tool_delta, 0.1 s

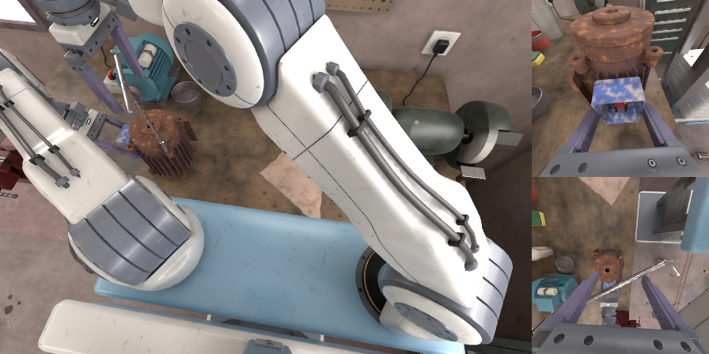R -255 349 352, 0 100 0, -21 0 -98, 79. L -384 637 421, 80 59 -11, -14 0 -99, 62. Camera 726, -1 90 44, 100 1 0

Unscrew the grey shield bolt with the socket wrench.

R501500502500500500500 L500501501499500501490
